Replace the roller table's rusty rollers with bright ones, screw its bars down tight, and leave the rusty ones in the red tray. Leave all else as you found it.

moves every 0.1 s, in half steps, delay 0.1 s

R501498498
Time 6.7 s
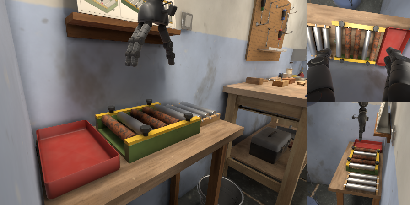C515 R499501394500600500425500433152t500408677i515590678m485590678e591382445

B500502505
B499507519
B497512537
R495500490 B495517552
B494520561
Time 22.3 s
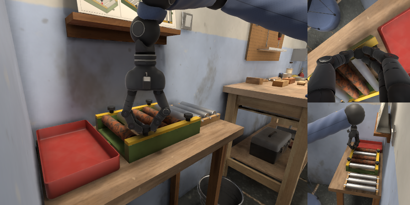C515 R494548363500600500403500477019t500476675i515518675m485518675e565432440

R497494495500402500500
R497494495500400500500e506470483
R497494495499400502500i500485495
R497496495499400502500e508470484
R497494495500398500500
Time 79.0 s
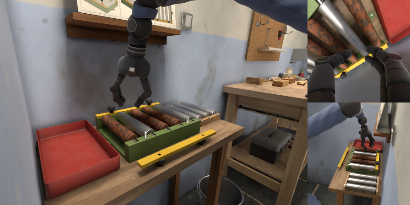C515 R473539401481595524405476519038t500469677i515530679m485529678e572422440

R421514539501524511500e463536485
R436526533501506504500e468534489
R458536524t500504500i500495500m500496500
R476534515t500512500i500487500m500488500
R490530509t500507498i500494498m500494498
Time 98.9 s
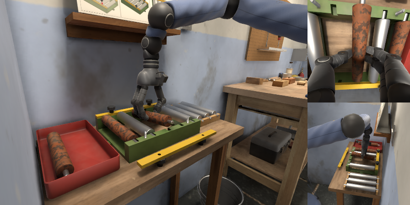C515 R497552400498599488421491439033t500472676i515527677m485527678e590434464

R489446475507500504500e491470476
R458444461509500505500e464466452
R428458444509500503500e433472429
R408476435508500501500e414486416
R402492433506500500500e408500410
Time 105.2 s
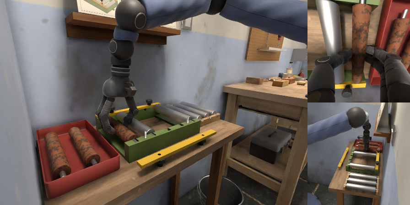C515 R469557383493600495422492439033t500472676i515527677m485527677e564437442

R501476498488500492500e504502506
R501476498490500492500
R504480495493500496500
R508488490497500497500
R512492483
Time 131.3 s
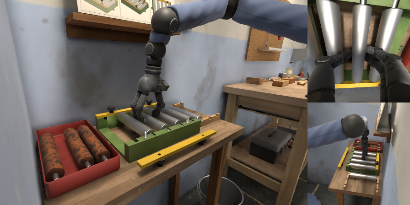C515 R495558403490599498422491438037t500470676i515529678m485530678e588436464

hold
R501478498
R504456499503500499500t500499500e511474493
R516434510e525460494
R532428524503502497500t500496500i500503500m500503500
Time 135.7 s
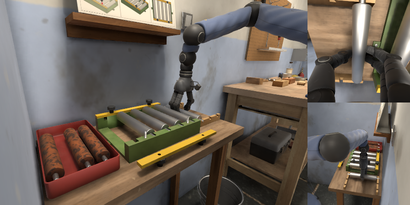C515 R536564443497600504421500438033t500472676i515528677m485528677e630440485

R497460495
R495432490e509464486
R482412471
R468404451498500499500
R447422431494502498500e450464466
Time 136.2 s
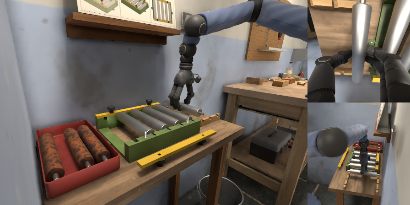C515 R534551439496600503421499438033t500472676i515528678m485528677e629431480

R428446419494500498500e427470460
R418472411494500498500e409484458
R415486408494500500500e405496457
R414494410494500500500e405502455
R414494410494500500500e408506454
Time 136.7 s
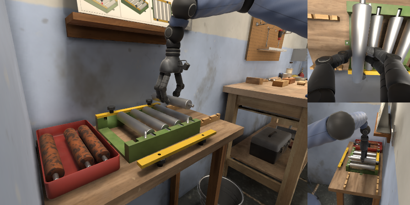C515 R511542415498600498421497439033t500472676i515528678m485528677e605426468

R414494410495500503500e409508450
R414494410495500503500e412512447
R414494410493500502500e416514444
R414494410493500502500e416516442
R418494413495500503500e419514439
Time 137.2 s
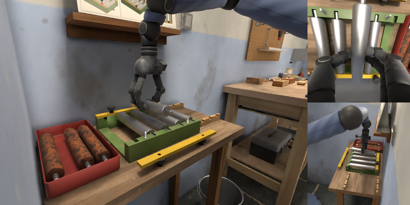C515 R488542392498600492421494439033t500472676i515528678m485528678e581428453

R424496419496502501500e427516441
R438508435496502501500e440524454
R455520453495500503500e455528470
R477524475e476526490
R492520491497500501500e489524502
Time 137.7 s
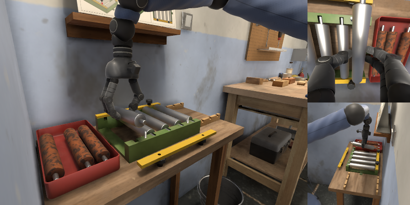C515 R473545377499599489421492439033t500472676i515528678m485528678e566433442

R500510500e496516507
Re497508503
R501494498
hold
hold
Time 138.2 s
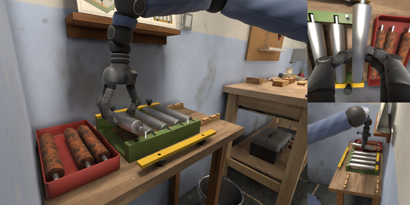C515 R473548377498599488421492440033t500472676i515528678m485528678e566434442

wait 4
R503496497
hold
R501494498
hold
R501496498
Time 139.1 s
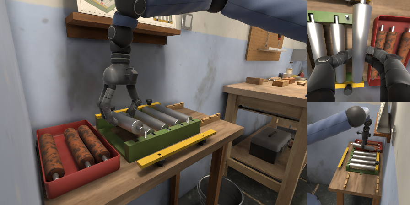C515 R473548377498599488421491440033t500472676i515528678m485528678e566435443

R501508498
R500520500499500502500
R499522502
R501514503498500499500
R499504504
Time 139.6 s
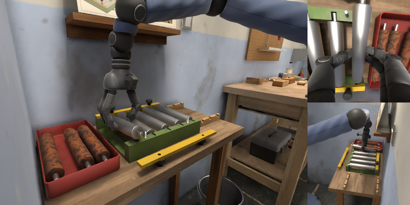C515 R473553378498599487421491440033t500472676i515528678m485528678e565438444

R496498505
R494496506
R493496508
R493496508
R493494508e497498495
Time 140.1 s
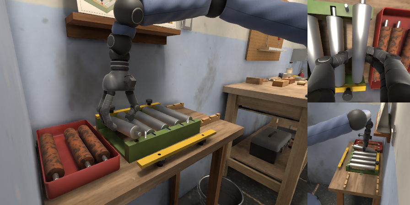C515 R471554381498599487421491440033t500472676i515528678m485528678e565439445

Re497498495
Rt500527489i500477492
R501494498
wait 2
R497494501
R494496504502500501500
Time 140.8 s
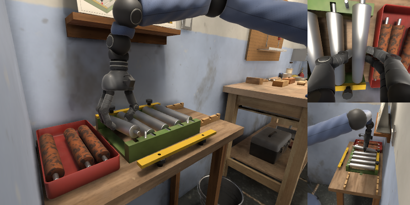C515 R470554381498599487421491439033t500472676i515528678m485528678e565438444

R494496506
R494498504501500503500
R497500501505500504500
R501504498508500507500
R501506496510500508500
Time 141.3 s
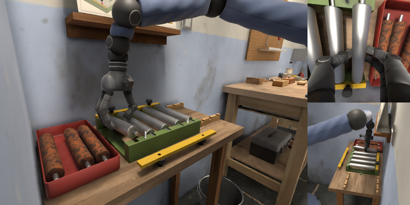C515 R469555383495599491421491439033t500472676i515528678m485528678e565438444

R503508497510500508500
R504508495510500508500
R501510496508500507500t500521493i500483495m500483495
Rt500507498i500494499m500494499
R503498499t500499500i500501500m500501500
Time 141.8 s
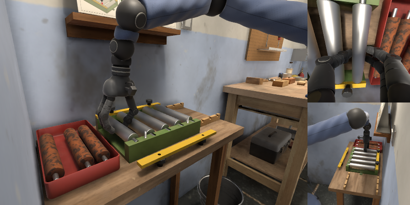C515 R469558383490599498422491438034t500472676i515528678m485528678e564438442

Rt500498500i500502500m500502500
Rt500497500
Rt500498500
hold
Rt500498500
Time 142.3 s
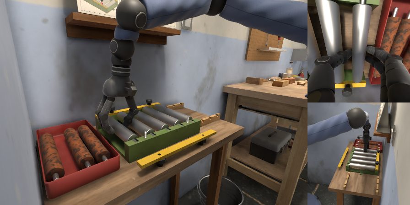C515 R469558383490599498422491438038t500470676i515530678m485530678e564437442

R501492496500496500500
R501472496502484501500t500497500e506478494
R510448495503468499500t500498500e515458488
R533432490505446497500i500501500e527440488
R560434485508430496500t500501500i500499500e539436496
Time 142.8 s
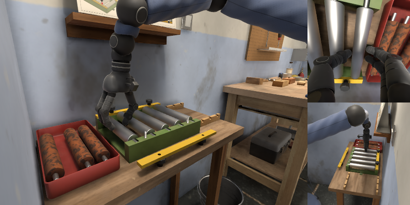C515 R470551383491600498433492426040t500467676i515530678m485530678e567429440

R592456478508426496500t500507499i500494499m500495499e548442508
R614482475506428496500t500504500i500497500m500497500e551456517
R623494474504428495500t500507499i500494499m500494499e550462519
R623494474504428493500t500499501i500501501m500500501e549464519
R623494472504428493500e547468516
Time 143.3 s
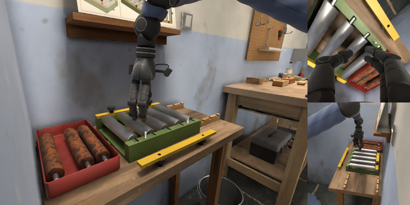C515 R497543377494600499494499400030t500474676i515526678m485526677e582415443

R622494472503430492500e545470515
R618496475503432492500t500499500i500501500m500501500e544472513
R607500477503438492500e535480514
R582518481500452494500e516498510
R553534486499468496500
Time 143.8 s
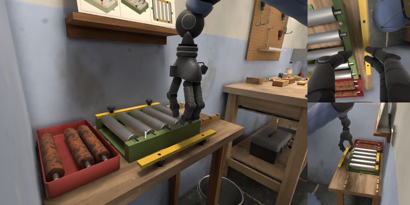C515 R527543370498600500552501415034t500471676i515528678m485527678e592408446

R524536491499484496500
R508526494
R501512496
hold
hold
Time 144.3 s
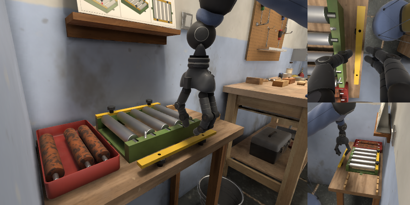C515 R532550369500600500561500421034t500471676i515528678m485528678e589411447

R501516498
R498534499
R498546499
R499544497e477528505
R501534496e484522505
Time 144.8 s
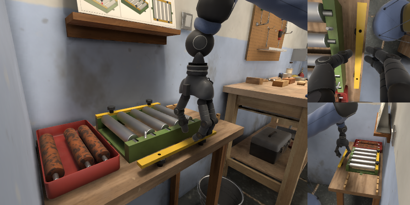C515 R532559369501600500561499421034t500471676i515528678m485528678e584417447

R501522498t500504500i500495500m500495500e490516505
R501512498t500510500i500494500m500489500
R501506498t500506500i500494500m500495500
Rt500505500i500494500
Rt500501499i500499499m500498499
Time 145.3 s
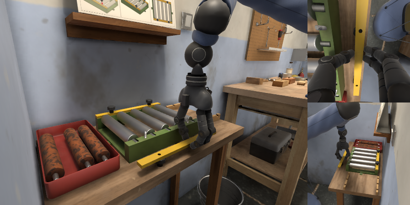C515 R532562369500600500561500421022t500478677i515522679m485522679e582419447

Rt500510496i500492497m500489497
Rt500519492i500485494m500482494
Rt500526488i500480492m500478491
hold
R501496496
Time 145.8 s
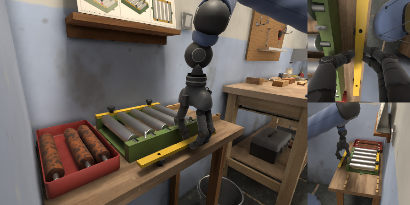C515 R532562369500600500561500421018t500480676i515520678m485520678e582419447

R501492496t500524489m500479492
R501480498499500504500
R503468499496500505500
R503464499496500505500
R501470498496500505500
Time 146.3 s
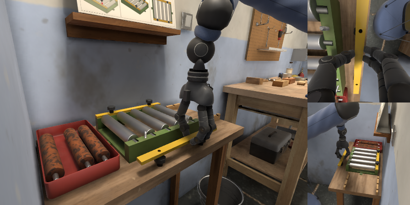C515 R532557369497600498561500421018t500480676i515520677m485520678e587417450

R499480497t500523490i500482494m500480492
hold
hold
hold
R499474502e518488504
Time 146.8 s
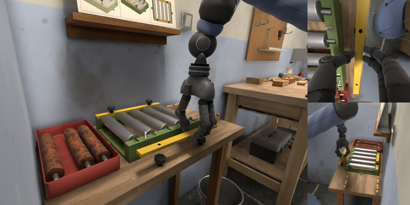C515 R532555369496600497561500421018t500480676i515520678m485520678e589416451

R495452509e531474502
R484444522500498500500e536474506
R474452533501498498500e531484508
R475470531t500522490i500483493e520496509
R480488523m500481492e508502507
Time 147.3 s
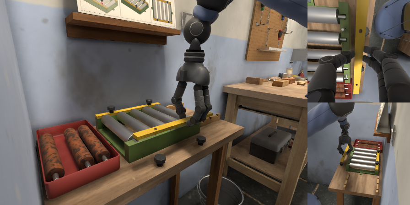C515 R527545376497600497561499421018t500480676i515520678m485520678e596410452

R490504509
R497510501m500480492
R501508496
hold
hold
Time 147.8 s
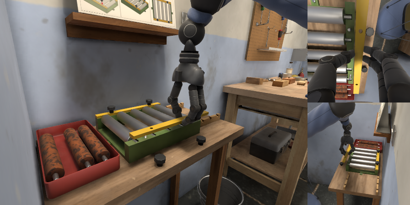C515 R526547378497600497561499421018t500480676i515520678m485520678e595412452

hold
hold
R486496516
R474498533
R477506530
R486512516
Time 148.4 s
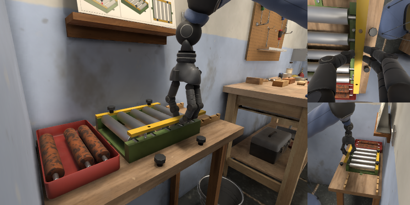C515 R522547382497600497561499421018t500480676i515520678m485520678e596413454

R495512503502500501500
R499508497
R501508496
R501508498e496504499
hold
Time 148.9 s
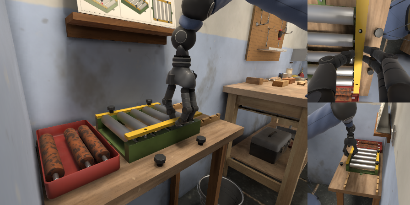C515 R521550384498600498561500421018t500480676i515520677m485520678e594415454

hold
hold
R501504498t500523490m500479491
R501512498
R501516498
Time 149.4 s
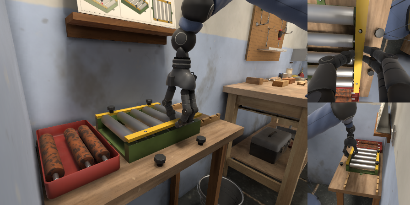C515 R521553384497600498561500421018t500480676i515520677m485520678e593416454

R501512496t500518493i500487496m500484494
R501508496t500506498i500495499m500494498
Rt500499500i500501500m500501500
Rt500498500i500502500m500502500
Rt500497500i500503500m500503500
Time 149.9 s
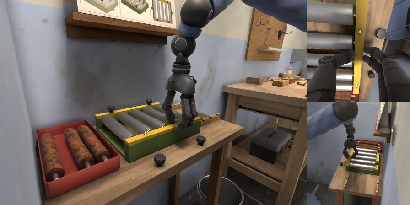C515 R521555384497600498561500421021t500478676i515521678m485521678e592417454

Rt500497500i500504500m500504500
Rt500495500i500505500m500505500
Ri500503500
R501496498i500502500
R501478498
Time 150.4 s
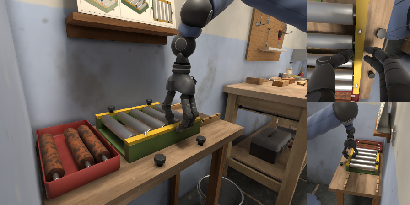C515 R521555384497600498561500421032t500472676i515526678m485527678e592417454

R501456496500496500500t500495500i500504500m500504499
R511444493502480501500i500504500
R524448491503458499500m500503500e533460490
R535466491503434499500i500502500e529464489
R542484489503416499500e525474494
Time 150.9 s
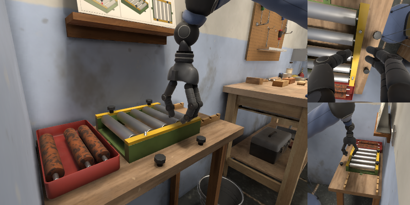C515 R526544383498600498582501442041t500467676i515531678m485531678e599409452

R546494488503408499500e520480496
R547496486503406499500e520482496
R547496486503406499500e520482496
R547496486503406499500e518484496
R540500488501410498500e513488498
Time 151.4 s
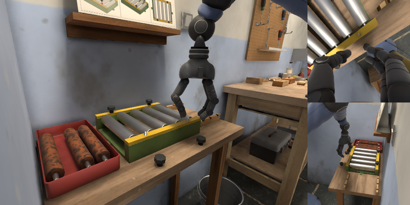C515 R537543380499600499599501516042t500467676i515531678m485531678e605403450

R533508490501422498500e505494497
R524526491501448498500
R519540494501474498500
R510538495
R503526497
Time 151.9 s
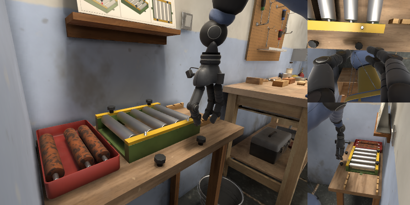C515 R544550378500600500579500562042t500467676i515531678m485531678e602404450

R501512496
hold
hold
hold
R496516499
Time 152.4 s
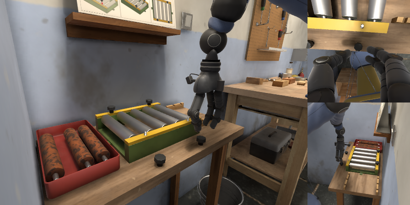C515 R544552378500600500579500561042t500467676i515531678m485531678e600406450

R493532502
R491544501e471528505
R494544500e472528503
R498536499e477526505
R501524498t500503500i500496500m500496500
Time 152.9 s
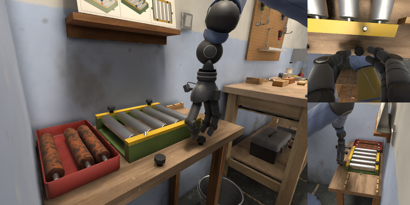C515 R542563379501600500579500561042t500467676i515531678m485531678e593412451

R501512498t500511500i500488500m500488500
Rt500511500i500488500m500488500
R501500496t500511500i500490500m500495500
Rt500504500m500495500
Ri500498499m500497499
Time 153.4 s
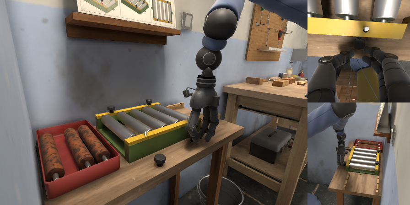C515 R542565379500600500579500561018t500480676i515519678m485520678e592413451

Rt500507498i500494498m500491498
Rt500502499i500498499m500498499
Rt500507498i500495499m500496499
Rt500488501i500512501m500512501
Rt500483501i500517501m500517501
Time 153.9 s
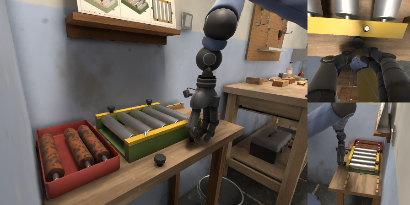C515 R542565379500600500579500561007t500485675i515514677m485515677e592413451

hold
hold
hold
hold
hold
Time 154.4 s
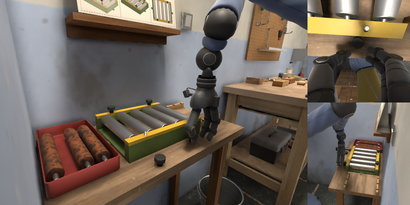C515 R542565379500600500579500561042t500467676i515531678m485531678e592413451

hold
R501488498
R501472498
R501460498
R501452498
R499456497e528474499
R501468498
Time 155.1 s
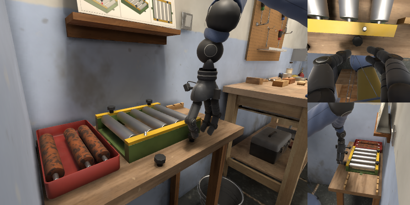C515 R542556379500600500579500561042t500467676i515532678m485531678e598408450

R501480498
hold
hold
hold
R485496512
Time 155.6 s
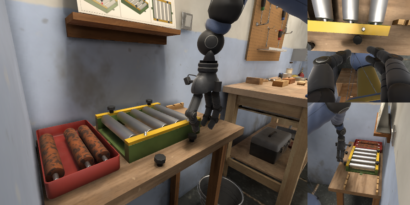C515 R542553379500600500579500561042t500467676i515532678m485531678e600406450

R471494524
R469494528
R478494520
R489496509
hold
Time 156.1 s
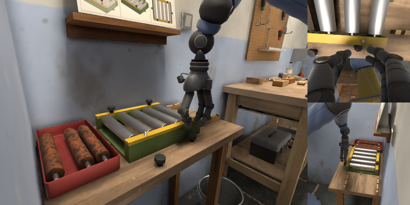C515 R536552385501600500579500561042t500467676i515532678m485531678e601408452

hold
R499502496500514500500t500499500e498502499
R498508493500526500500t500503499i500497499m500497499
R498518493502524501500t500510498i500492498m500492498
R500528494502516501500t500516496i500488497m500488497
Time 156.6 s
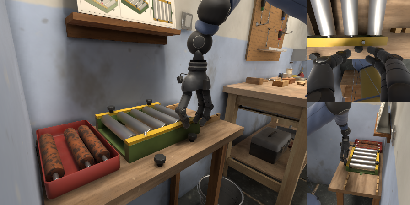C515 R536554384500600500586500552039t500469676i515530677m485530677e598409451

R501536496499508502500t500498501i500501501m500501501
R501538498
R501532498500500500500t500491503
R501522498t500502501i500497501m500497501
R501512496t500511500i500489500m500489500
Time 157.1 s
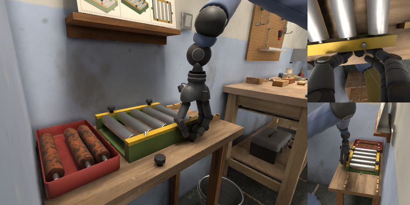C515 R536563384500600500588500547037t500470676i515529678m485529678e593415453

R501506498t500511500i500489500m500489500
Rt500507498i500495498m500494498
Rt500515493i500489495m500488495
Rt500525488i500482492m500481492
Rt500525488i500481493m500480492
